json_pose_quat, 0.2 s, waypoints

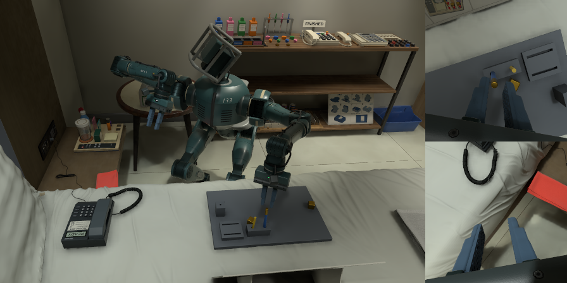R 415 -179 816, 46 -13 -88, -27 -96 0, 32. L 624 354 755, 24 2 -97, -10 -99 -5, 20. Base. Camera 1405 378 1547, -78 -23 -59, -31 95 4
{"right": {"position": [0.415, -0.179, 0.816], "rotation": [0.034, 0.960, -0.130, 0.244], "gripper": 0.032}, "left": {"position": [0.624, 0.354, 0.755], "rotation": [0.018, -0.991, 0.055, -0.120], "gripper": 0.020}, "base": [0.000, 0.000, 0.000]}

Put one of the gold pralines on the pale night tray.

{"right": {"position": [0.415, -0.180, 0.817], "rotation": [0.034, 0.960, -0.135, 0.244]}, "left": {"position": [0.623, 0.356, 0.747], "rotation": [0.018, -0.991, 0.057, -0.117]}}
